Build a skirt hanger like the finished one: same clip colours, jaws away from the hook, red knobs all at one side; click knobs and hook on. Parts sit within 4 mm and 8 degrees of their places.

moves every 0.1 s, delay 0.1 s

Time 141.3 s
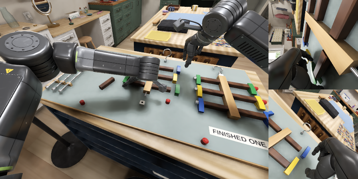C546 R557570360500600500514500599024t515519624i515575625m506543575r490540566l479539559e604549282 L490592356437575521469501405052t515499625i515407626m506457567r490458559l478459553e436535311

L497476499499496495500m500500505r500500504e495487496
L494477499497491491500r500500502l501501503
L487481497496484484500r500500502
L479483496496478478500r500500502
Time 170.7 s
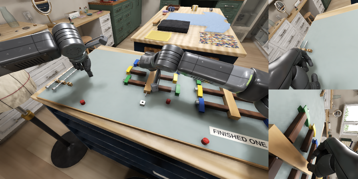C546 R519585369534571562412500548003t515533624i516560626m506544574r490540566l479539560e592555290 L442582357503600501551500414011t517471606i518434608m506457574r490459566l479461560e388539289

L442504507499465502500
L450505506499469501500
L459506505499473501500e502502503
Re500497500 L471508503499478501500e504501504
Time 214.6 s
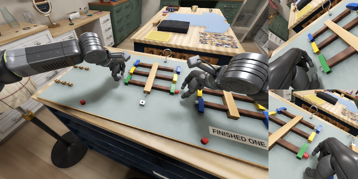C546 R550585329473596507524500597022t515521624i515573625m506543574r490540566l479539559e621568264 L482587358506600499469500405007t518469607i518437608m507456574r490460566l478461559e400542300

R500491486500469487500 L519503561e548502524
R500492482501467486500 L518508558
R499493480502467486500 L515514548
R499494479504467487500e507492491 L511518536
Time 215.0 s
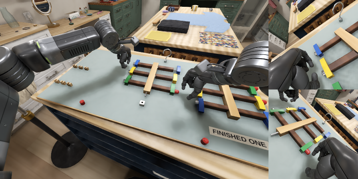C546 R550582324488599499486500599022t515521624i515573625m506543574r490540566l479539559e622564262 L489586380504600498469499405008t518469607i518437608m507456574r490460566l478461559e417542308

R499495479505467488500 L507520520
R500495478507467488500 L503519508
R500495477508467489500 L501512501
R500496477509467489500
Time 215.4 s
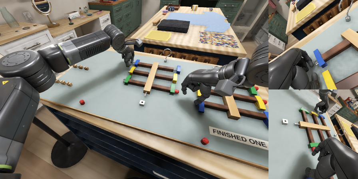C546 R551580316505600503445500584022t515521624i515573625m506543574r490540566l479539559e625562258 L492593390505600498469500405008t518469607i518437608m507456574r490460566l478461559e426547311

R501498477510467490500
R502498477511467492500
R503498476512467494500
R503498476512467495500
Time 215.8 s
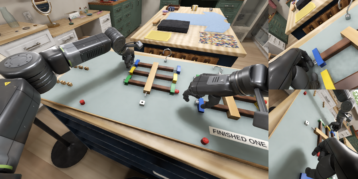C546 R552579308513597521414500552022t515521624i515573625m506543574r490540566l479539559e629562251 L493595390505600498470500405008t518469607i518437608m507456574r490460566l478461559e426548312

R503499476513467496500
R503500477513467497500
R504500477514467499500
R504500478514467500500
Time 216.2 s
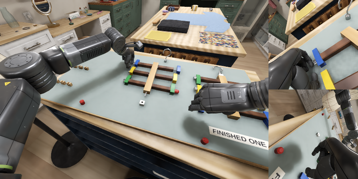C546 R553579300504591542401500510022t515521624i515573625m506543574r490540566l479539559e633562239 L492595390505600499470500405008t518469607i518437608m507456574r490460566l478461559e426548312

R504500478514467502500
R504501479513466503500
R505502480513466505500
R505503481512467507500
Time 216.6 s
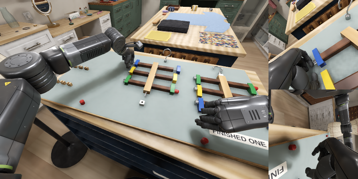C546 R554579292481582554406500467022t515521624i515573625m506543574r490540566l479539559e636561225 L492595390505600499470500405008t518469607i518437608m507456574r490460566l478461559e426548312

R505503482512467508500
R505504483511467509500e500500495
R504506485510467509500e500506504
R503507488508469509500e499511513
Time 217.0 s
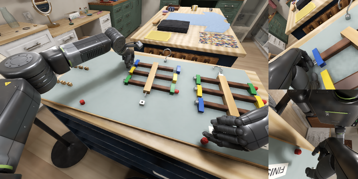C546 R555580285449569551429500430022t515521624i515573625m506543574r490540566l479539559e636559218 L492595390505600499470500405008t518469607i518437608m507456574r490460566l478461559e426548312

R502508492506475508500e498516516
R501507495504482507500e497516515
R500504497502490504500e498510510
Re499505505
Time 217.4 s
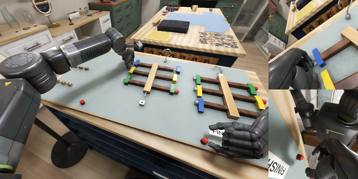C546 R556583281427558535457500410022t515521624i515573625m506543574r490540566l479539559e636564222 L492595390505600499470500405008t518469607i518437608m507456574r490460566l478461559e426548312

R499499499500499499500
hold
hold
hold
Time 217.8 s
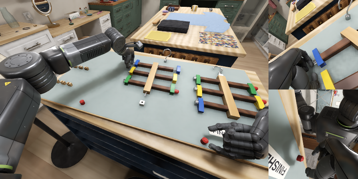C546 R556583281425557532461500408022t515521624i515573625m506543574r490540566l479539559e636565224 L492595390505600499470500405008t518469607i518437608m507456574r490460566l478461559e426548312

R498505501t500503500i500498500
R497512501500501500500t500505500i500496500
R497517501t500505500i500496500
R498517500t500504500i500496500
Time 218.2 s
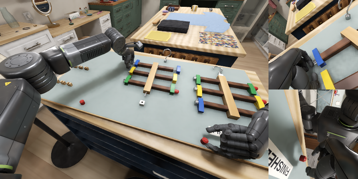C546 R555586281425557533460500408018t515524624i515571625m506543574r490540566l479539559e635566224 L492595390505600499470500405008t518469607i518437608m507456574r490460566l478461559e426548312

R499513499t500504500i500496500
R499509499t500504500i500496500
Rt500504500i500496500
Rt500504500i500495500
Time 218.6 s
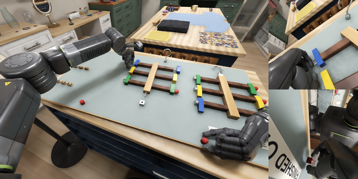C546 R555591281425557533460500408011t515529624i515567625m506543574r490540566l479539559e635567223 L492595390505600499470500405008t518469607i518437608m507456574r490460566l478461559e426548312

R499499499t500504500 L499499499
Rt500504500i500495500
Rt499504500i500495500
Rt500501500i500498500
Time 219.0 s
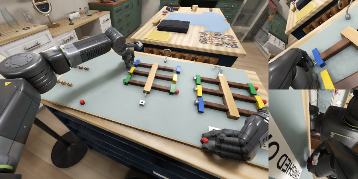C546 R555592281425557533460500408005t515532625i515563626m506543574r490540566l479539559e635567223 L493595390505600499470500405008t518469607i518437608m507456574r490460566l478461559e426548312

Rt501507498i501493498m500501499r500500499l500501499
R499494499t502513495i502487495m501500497r500500497l501500497
R499486499t502517494i503484494
R499479500499503498500m500500497r500500497l501501497
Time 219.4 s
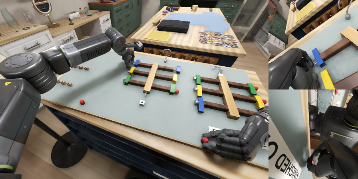C546 R555591281425557533460500408004t515534624i516561625m506543572r490540564l479539558e635567223 L492595390505600499470500405008t518469607i518437608m507456574r490460566l478461559e426548312

R498479502498508496500t501517494i502484494m500500497r500500497l501500497
R498482507496515493500m500500497l500500498
R499486514494523490500t502517494m500500497r500500497l500500498
R499488522491529488500e501491503
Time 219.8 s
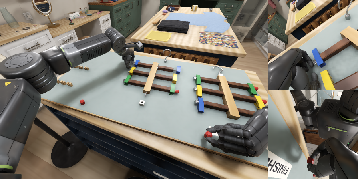C546 R555584284434563540448499415003t515534624i515561625m507543568r491540561l479539555e636565223 L493595390505600499470500405008t518469607i518437608m507456574r490460566l478461559e426548312

R499490527489532488500m500500497r500501497l500501498
R499491530488532489500
R500493532487532490500m500500497l500501498
R500494534486532492500r499501498
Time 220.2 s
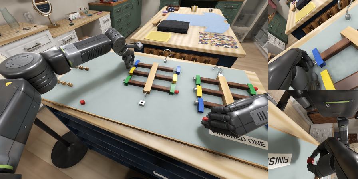C546 R557581295465579551418500443003t515534624i515561625m507544565r491541558l479540552e636563227 L493596390505600499470500405008t518469607i518437608m507456574r490460566l478461559e426548312

R500494536485533494500
R500495536484533495500m500501499r499501499l500501499
R501496537483533497500
R502497538483533498500m500501499r500502499
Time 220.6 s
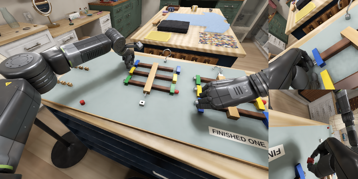C546 R558580309492590542401500483003t515534624i515561625m507544563r490542556l478541551e632564241 L493596390505600499470500405008t518469607i518437608m507456574r490460566l478461559e426548312

R503498538483533500500e487494533
R503498538484533502500e487493530
R503499538484533504500e486494528
R504500538485532506500e486496526
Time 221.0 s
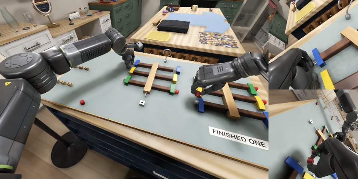C546 R560580323505598521404500527004t515534624i515561625m507545563r490543556l478542551e627562254 L493595390505600499470500405008t518469607i518437608m507456574r490460566l478461559e426548312

R505500539485532507500
R506501539486533509500
R505501538488533510500
R506503537489533512500
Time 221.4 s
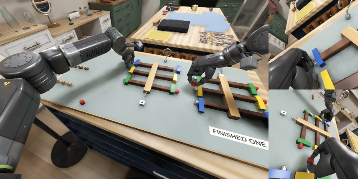C546 R562580337499600499424500565004t515534624i515561625m507545563r490543556l478542551e622561263 L493595390505600499470500405008t518469607i518437608m507456574r490460566l478461559e426548311

R507503536490532513500
R507504535492532514500
R507504534493533515500
R507505533495533516500e495504505
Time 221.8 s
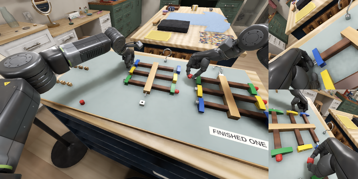C546 R564582351479597490458500591004t515534624i515561625m507545563r490543556l478542551e618561269 L493595390505600499470500405008t518469607i518437608m507456574r490460566l478461559e426548311

R507506532497533516500e496505503
R506508529499532516500e498507501
R505509526500532516500
R504511520501529515500
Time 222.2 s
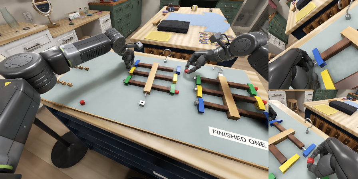C546 R566585364456590500500500600004t515534624i515561625m507545563r490543556l478542551e616564270 L492595390505600499470500405008t518469607i518437608m507456574r490460566l478461559e426548311

R503510514502524512500
R501511507502517508500
R500512502502509504500
R499511499501504502500
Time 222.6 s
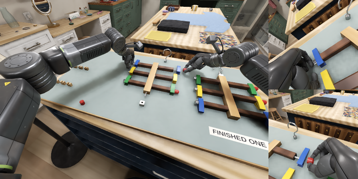C546 R566589370446582516529501596004t515534624i515561625m507545563r490543556l478542551e617568268 L493595390505600499470500405008t518469607i518437608m507456574r490460566l478461559e426548311

R499506499
hold
hold
hold
R496498500500500498500
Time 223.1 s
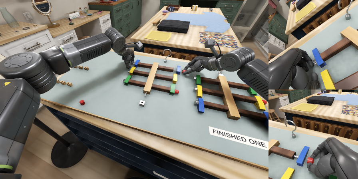C546 R566592370445582518531500595004t515534624i515561625m507545563r490543556l478542551e617570267 L492595390505600499470500405008t518469607i518437608m507456574r490460566l478461559e426548311

R494498501500501497500
R493498501
R494499500
R494499501
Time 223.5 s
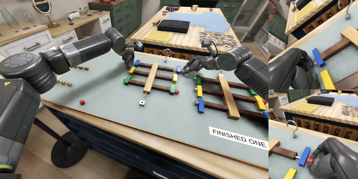C546 R565591371447583518532500595004t515534624i515561625m507545563r490543556l478542551e616569269 L493595390505600499470500405008t518469607i518437608m507456574r490460566l478461559e426548311

R493499501
R492499501
R492499501
R492498501
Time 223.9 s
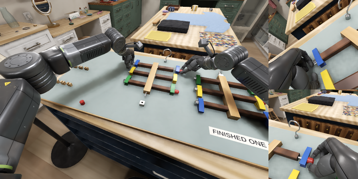C546 R562592372447583518532500595004t515534624i515561625m507545563r490543556l478542551e615570270 L493595390505600499470500405008t518469607i518437608m507456574r490460566l478461559e426548311

R494498501
R495498501
R496499500
hold
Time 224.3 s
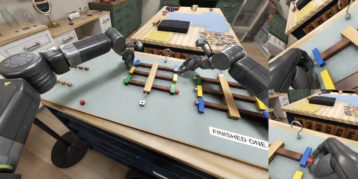C546 R560591373447583518532500595004t515534624i515561625m507545563r490543556l478542551e614570271 L493595390505600499470500405008t518469607i518437608m507456574r490460566l478461559e426548311

hold
hold
R499499499500500499500t502509498i501492498 L500499499
Rt500499500i500499500 L501499499
R499498499499500498500i500501500 L501499499500501500500
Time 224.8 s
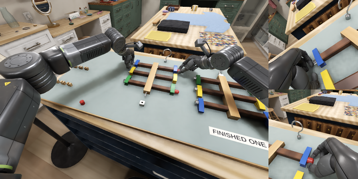C546 R560592373448583518532499595004t515534624i515561625m507545563r490543556l478542551e614570272 L493595390505600499470500405008t518469607i518437608m507456574r490460566l478461559e426548311

R499498499499500498500t500499500i500501500
R499498500499500498500t500499500i500502500
R500498500499500498500t500498500
R503498499499500495500
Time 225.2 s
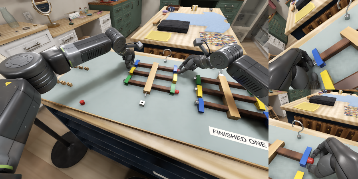C546 R560591373450585517532500595008t515531624i515564626m507545563r490543556l478542551e613569272 L493595390505600498469500405008t518469607i518437608m507456574r490460566l478461559e426548311

R507498497498499492500 Li499500500
R509498494497499490500t500499500m500500502r500499502l500499501
R507497492496500490500t500499500i500501500m500499507r500498506l500498505
R503497489496500489500m500499505r500498504l500499504e500488503
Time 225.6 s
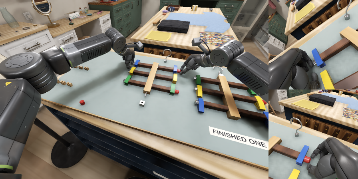C546 R563591371458590514531500595010t515530624i515564626m507545564r490543557l478541551e613567273 L493595390505600498469500405008t518469607i518437608m507456574r490460566l478461559e426548311

R498498488496499490500t500499500m500497505r500499507l501499506
R496498489498499492500t500499500m500498504r500499505
R496498492499500495500r500499505l501499504
R497499495499500497500r500500502l500500502
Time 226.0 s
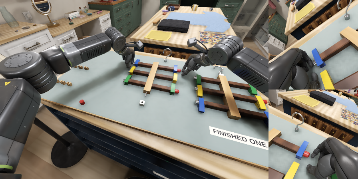C546 R563591367470595510531500595009t515529624i515565626m507542571r490541564l479539558e613563274 L493595390505600498469500405008t518469607i518437608m507456574r490460566l478461559e426548311

Rm500501502r500500501l500500501
R499499499
hold
Rm499501501
Rm499501501
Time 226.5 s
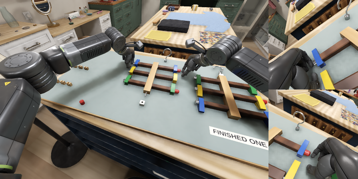C546 R562591367471595509531500595010t515529624i515565626m506543573r490540566l478539559e613562274 L493595390505600498469500405008t518469607i518437608m507456574r490460566l478461559e426548311

R499498500500500501500 L500498498500499499500
R496498501 L501498498
R493498501 L503499497
R491499501 L504499497
R490499501 L506499496
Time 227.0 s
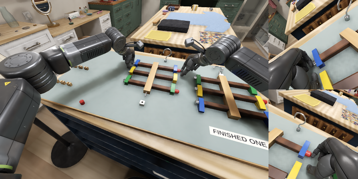C546 R561591367470595509531501595010t515529624i515565626m506543574r490540566l478539559e612562275 L494595389505600498470500405008t518469607i518437608m507456574r490460566l478461559e426548311

R488499500 L508499495
R486498500 L511499493i500500499
R485498500 L513499493
R485498501501498501500 L514499493
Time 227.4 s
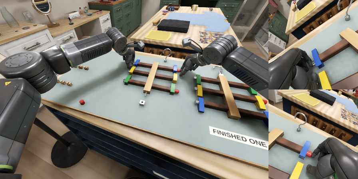C546 R560591368472595509533501594011t515529624i515567626m506543574r490540566l478539559e611562276 L494595389505600499472500404009t518469607i517435608m507456574r490460566l478461559e426548312

R485498501
R485498500i501497499 Li501503499
R487499500i501496499 L512499494
R491498499i501495499 L509499495i501504498e506497501
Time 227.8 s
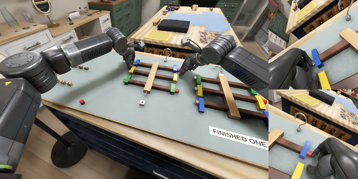C546 R560591368472596510534500594012t515529624i514568626m506543574r490540566l478539559e610562276 L494595389505600499473500404009t518469607i517434608m507456574r490460566l478461559e426548312

R495498499 L506499497
R499498498i501494499 L502498498i501505498
R502499498 L499499499
R505499498 L496498500
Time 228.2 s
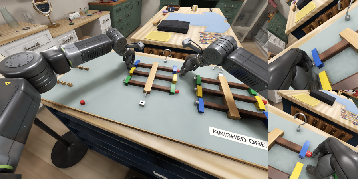C546 R561591368471595510532500595010t515529624i515565625m506543574r490540566l478539559e611563276 L494596389506600498471500404008t518469607i518437607m507456574r490460566l478461559e426547311

R505499498 L495498501
Ri500499500 Li500501500
Ri500502501 Li500498501
hold
